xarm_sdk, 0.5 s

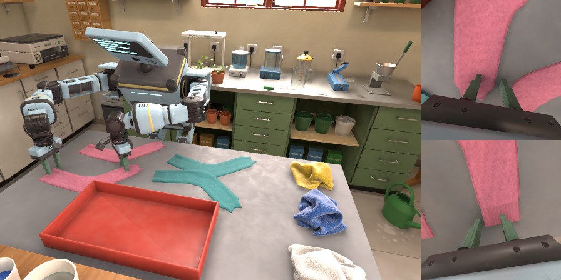R 649 -218 823, 0 1 -100, 100 -9 0, 40. L 548 47 814, 0 1 -100, -67 -74 -1, 41. Base. Camera 1354 598 1476, -85 -18 -50, -22 97 2
right.set_servo_cartesian([649.2, -217.7, 822.7, 179.9, -0.3, 85.0])
right.set_gripper_position(309)
left.set_servo_cartesian([547.7, 47.2, 814.0, -179.6, 0.4, -42.1])
left.set_gripper_position(318)
base.move(0.0, 0.0, 0.0)

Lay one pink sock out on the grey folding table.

right.set_servo_cartesian([649.4, -216.6, 815.8, 179.9, -0.4, 85.0])
left.set_servo_cartesian([547.7, 47.2, 808.9, -179.6, 0.4, -42.1])
left.set_gripper_position(317)
base.move(-0.2, 0.0, 0.0)
